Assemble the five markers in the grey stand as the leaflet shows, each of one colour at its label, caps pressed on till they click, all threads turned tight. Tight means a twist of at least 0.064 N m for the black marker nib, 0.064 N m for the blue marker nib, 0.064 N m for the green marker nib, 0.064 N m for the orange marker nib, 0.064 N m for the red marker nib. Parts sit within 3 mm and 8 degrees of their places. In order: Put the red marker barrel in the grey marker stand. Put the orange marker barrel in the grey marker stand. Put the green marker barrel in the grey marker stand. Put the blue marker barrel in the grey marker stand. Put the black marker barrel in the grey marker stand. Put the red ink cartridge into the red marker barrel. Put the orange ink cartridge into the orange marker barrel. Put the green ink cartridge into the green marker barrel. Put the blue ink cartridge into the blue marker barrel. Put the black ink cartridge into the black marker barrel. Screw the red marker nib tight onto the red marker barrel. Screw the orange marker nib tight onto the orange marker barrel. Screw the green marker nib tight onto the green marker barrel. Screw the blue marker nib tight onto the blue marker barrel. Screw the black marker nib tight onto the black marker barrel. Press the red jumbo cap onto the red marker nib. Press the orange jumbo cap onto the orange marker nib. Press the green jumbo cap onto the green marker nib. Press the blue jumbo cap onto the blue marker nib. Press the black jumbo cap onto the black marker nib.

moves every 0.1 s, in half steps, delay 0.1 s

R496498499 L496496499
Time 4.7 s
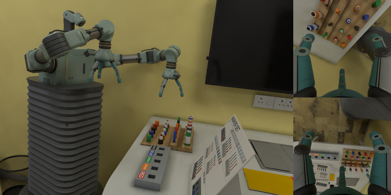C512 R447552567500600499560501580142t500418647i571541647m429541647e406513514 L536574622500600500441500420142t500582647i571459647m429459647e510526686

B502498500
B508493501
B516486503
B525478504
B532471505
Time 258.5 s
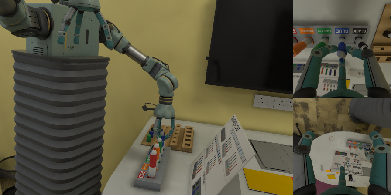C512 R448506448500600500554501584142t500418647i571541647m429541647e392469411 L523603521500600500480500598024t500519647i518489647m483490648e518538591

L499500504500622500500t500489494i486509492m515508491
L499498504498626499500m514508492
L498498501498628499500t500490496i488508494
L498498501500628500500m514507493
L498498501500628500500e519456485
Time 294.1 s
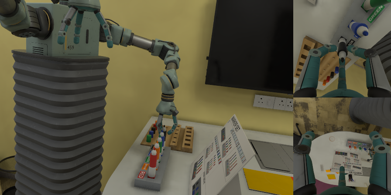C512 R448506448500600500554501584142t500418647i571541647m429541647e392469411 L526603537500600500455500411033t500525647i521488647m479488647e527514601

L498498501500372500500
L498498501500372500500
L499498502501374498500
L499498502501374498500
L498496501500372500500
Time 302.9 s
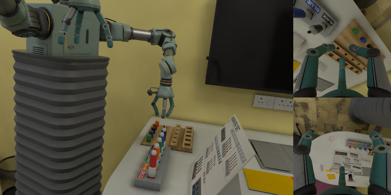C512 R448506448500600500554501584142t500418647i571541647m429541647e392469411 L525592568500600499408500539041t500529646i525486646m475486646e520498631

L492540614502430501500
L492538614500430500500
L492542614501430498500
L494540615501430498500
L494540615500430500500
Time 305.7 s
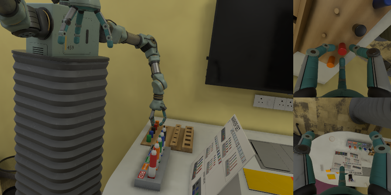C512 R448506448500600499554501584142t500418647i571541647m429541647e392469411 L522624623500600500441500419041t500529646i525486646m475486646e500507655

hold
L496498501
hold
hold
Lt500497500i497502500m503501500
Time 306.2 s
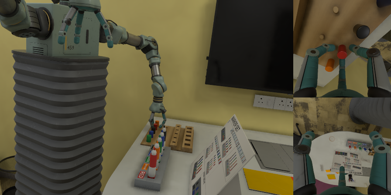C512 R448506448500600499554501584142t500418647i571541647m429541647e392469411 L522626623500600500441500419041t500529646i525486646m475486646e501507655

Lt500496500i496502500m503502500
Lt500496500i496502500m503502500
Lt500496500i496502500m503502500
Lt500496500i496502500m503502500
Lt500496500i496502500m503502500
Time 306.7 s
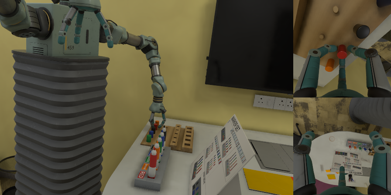C512 R448506448500600499554501584142t500418647i571541647m429541647e392469411 L522626623500600500441500419031t500523646i520488646m479488646e501507655

Lt500496500i496502500m503502500
Lt500496500i496503500m504502500
Lt500496500i496503500
Lt500496500i496503500m504502500
Lt500496498i494504497m506503497
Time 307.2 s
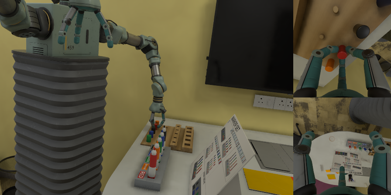C512 R448506448500600499554501584142t500418647i571541647m429541647e392469411 L522626623500600500441500419022t500519647i516491647m482490647e501507655

L498498499t500486492i481511488m518511489
Lt500477486i471517477m529517479
Lt500474485i468518475m531518477
Lt500475485i469517476
Li470517477m530517478
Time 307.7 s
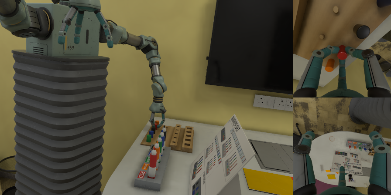C512 R448506448500600499554501584142t500418647i571541647m429541647e392469411 L522626623500600500441500419018t500517645i514492646m484491645e501508655

hold
Lt500476486
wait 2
L498474499
L499446498
L497416489
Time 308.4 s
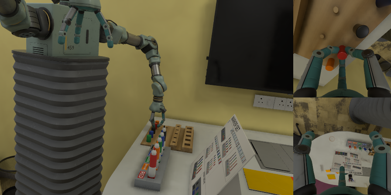C512 R448506448500600499554501584142t500418647i571541647m429541647e392469411 L522622623500600500441500419018t500517645i514492646m484491645e499505657

L495402474
L494406442
L492420412
L491442389
L492458379e563510441
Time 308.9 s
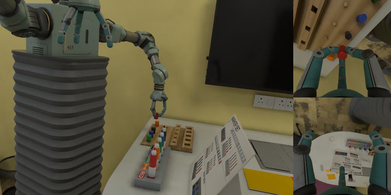C512 R448506448500600499554501584142t500418647i571541647m429541647e392469411 L521603609501600500441500419018t500517645i514492646m484491645e497501659

L491470374
L491474374
L489474374
L489474374
L487474373
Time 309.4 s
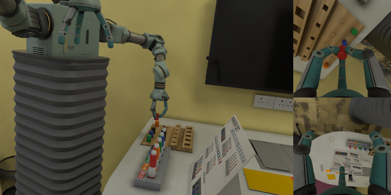C512 R448506448500600499554501584142t500418647i571541647m429541647e392469411 L519598580500600500441500419018t500517645i514492646m484491645e513504641

L487476373
L489474374
L491474374
L491474374
L489476374
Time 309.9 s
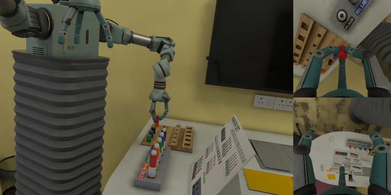C512 R448506448500600499554501584142t500418647i571541647m429541647e392469411 L517592550500600500441500419018t500517645i514492646m484491645e525506615

L488476376
L490474376
L490474376
L491474374
L490474376
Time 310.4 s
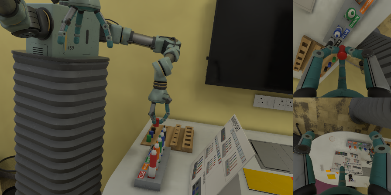C512 R448506448500600499554501584142t500418647i571541647m429541647e392469411 L515587521500600500441500419018t500517645i514492646m484491645e529506586

L490474376
L490474376
L490476376
L490478376
L490482378
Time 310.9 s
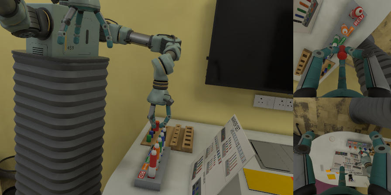C512 R448506448500600500554501584142t500418647i571541647m429541647e392469411 L513582492500600500441500419018t500517645i514492646m484491645e523504559

L491496387
L494512400
L494528434
L496536463
L499526489
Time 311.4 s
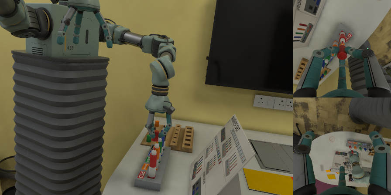C512 R448506447500600500554500584142t500418647i571541647m429541647e392469411 L511586471500600500441500419018t500517645i514492646m484491645e513508539

L500512500
hold
hold
hold
hold
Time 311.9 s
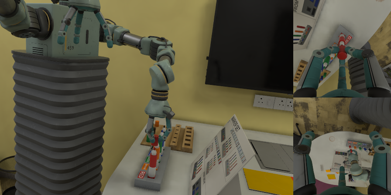C512 R448506448500600500554500584142t500418647i571541647m429541647e392469411 L512588470500600500441500419018t500517645i514492646m484491645e512509539

hold
hold
L500498506
hold
hold
hold
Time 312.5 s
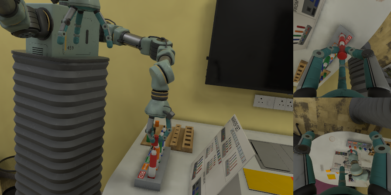C512 R448506448500600500554500584142t500418647i571541647m429541647e392469411 L512588471500600500441500419018t500517645i514492646m484491645e512509539

L499500504
L499506502
L499518502
L499526502
L499530504
L499528504500500500500
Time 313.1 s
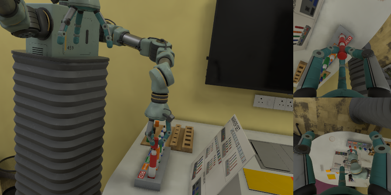C512 R448506448500600500554500584142t500418647i571541647m429541647e392469411 L512592470500600500441500419018t500517645i514492646m484491645e511512538

L499526504
L499522502
L499520504
L499518504
L498522506
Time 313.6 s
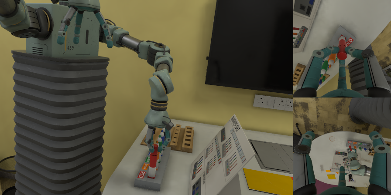C512 R448506448500600500554500584142t500418647i571541647m429541647e392469411 L512597470500600500441500419018t500517645i514492645m484491645e510515538

L498526506
L498528506
L498528506
hold
L498526508
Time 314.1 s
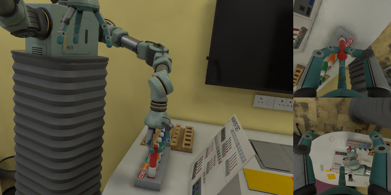C512 R447506448500600500554500584142t500418647i571541647m429541647e393469411 L512598470501600499441500419018t500516645i514492645m484491645e509516537

L498514508
L498504508
L498504506
L498504506
hold
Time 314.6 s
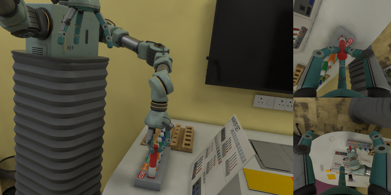C512 R448506448500600500554500584142t500418647i571541647m429541647e393469411 L512597470500600500441500419018t500517645i514492645m484491645e510516537

hold
hold
L498502506t500482490i477514484m524513485
L498498506t500494497i491505496m509505496
Lt500501500i501500500m499500500
L499498504t500502500i501499500m498499500
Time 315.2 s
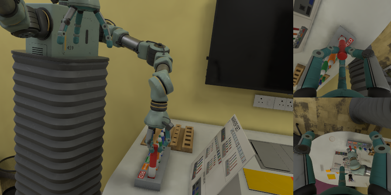C512 R448506448500600500554500584142t500418647i571541647m429541647e392469411 L512597470500600500441500419019t500518645i515492645m484491645e510515538

Lt500503500i502498500m498499500
L499494504t500504500i503498500m497498500
L499478504t500509500i509495500m493495500
L498456506t500507501i508496501m493496501
L500426513t500505501m495497501
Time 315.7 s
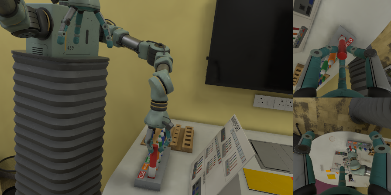C512 R448506448500600500554500584142t500418647i571541647m429541647e392469411 L512595470500600500441500419033t500525646i520488646m478488645e511513538

L500408527t500502501
L503418561
L506446595t500501500
L507480619
L509500628
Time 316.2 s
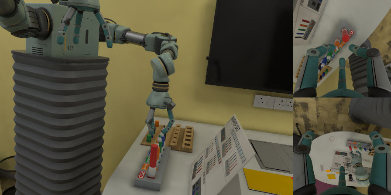C512 R448506448500600500554500584142t500418647i571541647m429541647e392469411 L513580482501600500441500419041t500529646i524486646m475486646e521502553

L509512628
L509516628e528514610
L507520625
L507520627
L507520627
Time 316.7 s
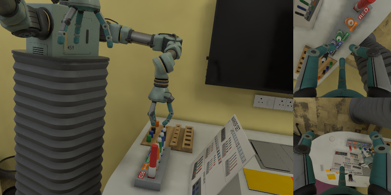C512 R448506448500600500554500584142t500418647i571541647m429541647e392468411 L515583511500600500441500419041t500529646i524486646m475486646e528504580

L509520628
L509520626
L509520626
L507518625
L507518625
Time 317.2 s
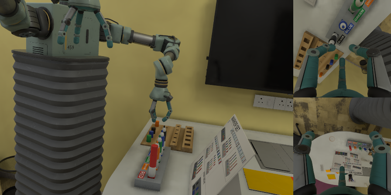C512 R448506448500600500554500584142t500418647i571541647m429541647e392469411 L518588540500600500441500419041t500529646i524486646m475486646e527504608

L507518625
L507520625
L508520623
L507520625
L507518625
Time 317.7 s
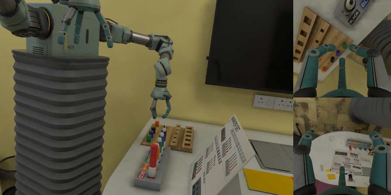C512 R448506448500600500554501584142t500418647i571541647m429541647e392469411 L520593569500600500441500419041t500529646i524486646m475486646e517504635

L508518623
L508518623
L508518623
L508518623
L508518623
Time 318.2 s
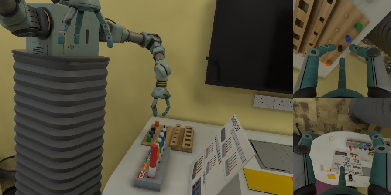C512 R448506448500600500554501584142t500418647i571541647m429541647e392469411 L522598597500600500441500419041t500529646i524486646m475486646e501501656

L508518623
L508520623
L506526623
L506534616
L506548600
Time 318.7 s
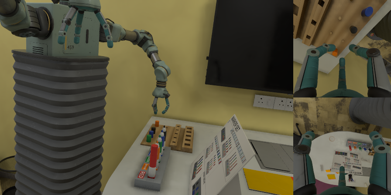C512 R448506448500600499554501584142t500418647i571541647m429541647e392469411 L525604626500600500441500419041t500529646i524486646m475486646e489498666

L506558579
L503560549
L501550525
L498530508
hold
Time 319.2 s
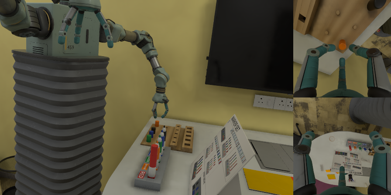C512 R448506448500600499554501584142t500418647i571541647m429541647e392469411 L526617640500600500441500419041t500529646i524486646m475486646e492501663

L496500499
hold
hold
hold
hold
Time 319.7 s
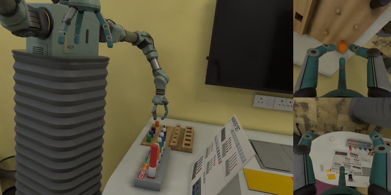C512 R448506448500600499554501584142t500418647i571541647m429541647e392469411 L526618640500600500441500419041t500529646i524486646m475486646e492501663

L497496497
L497496495
hold
hold
hold
L496516499
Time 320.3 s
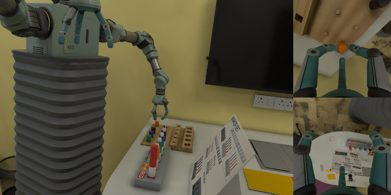C512 R448506448500600499554501584142t500418647i571541647m429541647e392469411 L526618640500600500441500419041t500529646i524486646m475486646e492501663

L497536497
L496544499
L498536499
L498520499
hold
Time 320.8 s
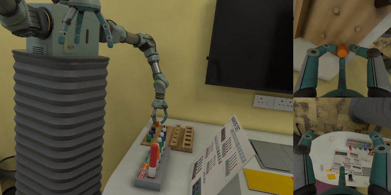C512 R448506448500600499554501584142t500418647i571541647m429541647e392469411 L526625639500600500441500419041t500529646i524486646m475486646e497505659

hold
hold
hold
L498496499t500496500i497502500m503502500
Li496502500m504502500
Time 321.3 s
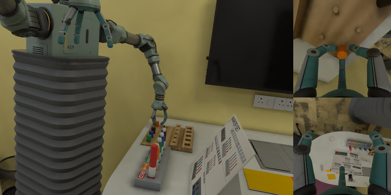C512 R448506448500600499554501584142t500418647i571541647m429541647e392469411 L526626639500600500441500419040t500528646i524486647m475486646e497505659

Lt500496500
Lt500496500i496502500m504502500
Lt500496500i496502500m504502500
Lt500496500i496502500
Lt500496500i496503500m504502500
